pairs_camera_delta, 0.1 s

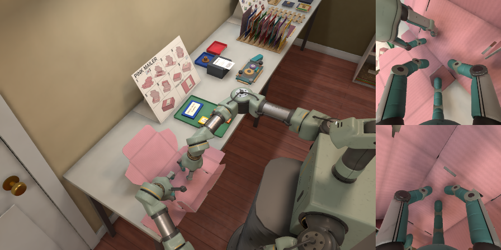R 2 212 1260, -15 60 79, 87 46 -18, 30, tips 0 -23 147, 20 11 147, -21 12 147. L -81 248 1164, 21 5 98, 53 84 -15, 44, tips 0 30 147, 26 -15 147, -26 -16 147. Base. Camera 1105, 0 -66 -75

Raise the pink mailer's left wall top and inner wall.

R: position x=+2 y=+11 z=+14 rotation rx=+0.5 ry=+0.3 rz=+0.1 grip=+16 thumb thumb_x=+0 thumb_y=+0 thumb_z=+0 index index_x=+7 index_y=+10 index_z=+4 middle middle_x=-11 middle_y=+6 middle_z=+5 | L: position x=-8 y=+31 z=-31 rotation rx=+0.7 ry=+1.4 rz=+2.2 grip=+1 thumb thumb_x=+0 thumb_y=-1 thumb_z=+0 index index_x=+1 index_y=+0 index_z=+0 middle middle_x=+0 middle_y=+0 middle_z=+0 | base forward=+0 left=+0 turn_left=+0.0
